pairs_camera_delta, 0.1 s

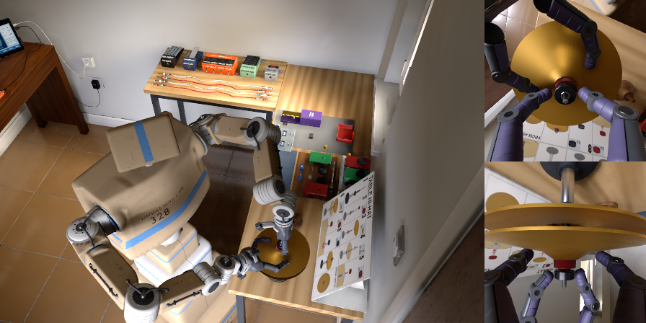R 116 307 1439, 75 -10 65, -56 -63 54, 85, tips 0 -52 146, 0 50 146. L 131 277 1421, 2 65 76, -16 -75 64, 35, tips 0 26 146, 0 -26 147. Base. Camera 1467, -2 -64 -76

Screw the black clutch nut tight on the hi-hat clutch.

R: position x=-1 y=+11 z=+13 rotation rx=-1.1 ry=-1.2 rz=+1.0 grip=+3 thumb thumb_x=+0 thumb_y=-1 thumb_z=+0 index index_x=+0 index_y=+2 index_z=+1 | L: position x=+1 y=+0 z=+0 rotation rx=-0.4 ry=-17.5 rz=-20.8 grip=-2 thumb thumb_x=+0 thumb_y=-2 thumb_z=+0 index index_x=+0 index_y=+3 index_z=+0 | base forward=+0 left=+0 turn_left=+0.0
